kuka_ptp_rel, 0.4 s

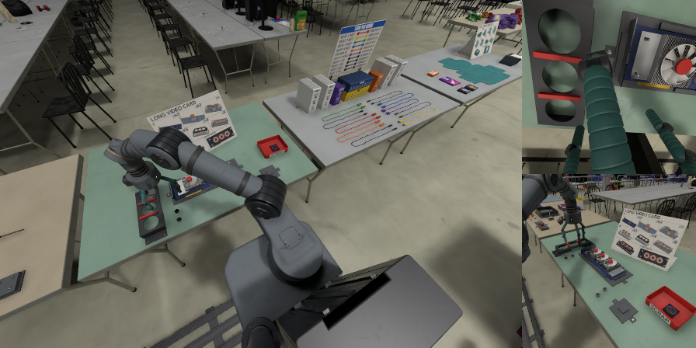R joints -2 -43 60 59 -21 73 -27, 560 348 91, -1 -1 -100, 79 -62 0, 128. Torso joints 775. Base. Camera 6 135 800, 53 -28 -81, -46 -89 0

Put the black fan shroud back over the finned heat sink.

PTP_REL {A1 -9.70, A2 3.31, A3 4.35, A4 -6.25, A5 -0.44, A6 2.05, A7 -22.53}
